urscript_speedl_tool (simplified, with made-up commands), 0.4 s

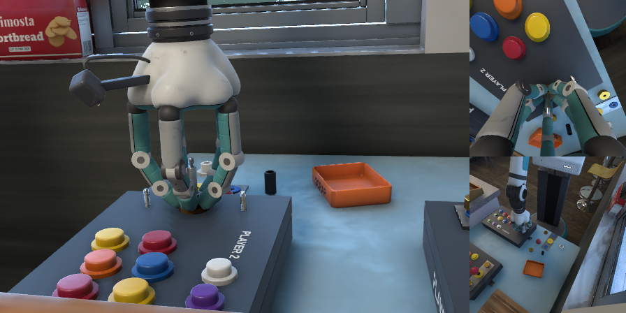R -51 184 506, 0 100 0, 23 0 97, 14, tips 0 -14 145, 14 -5 147, 10 13 146, -9 13 147, -14 -5 147. Base. Camera 1050, -1 28 96, 100 5 0

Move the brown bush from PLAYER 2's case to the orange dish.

speedl(in_tool([0.000, -0.001, -0.037, 0.00, 0.00, 0.00]), a=5)
rq_move(255)
set_thumb([0.000, 0.000, 0.000])
set_index([0.000, 0.000, 0.000])
set_middle([0.000, 0.000, 0.000])
set_ring([0.000, 0.000, 0.000])
set_little([0.002, 0.001, -0.001])
set_base([0.000, 0.000, 0.000])
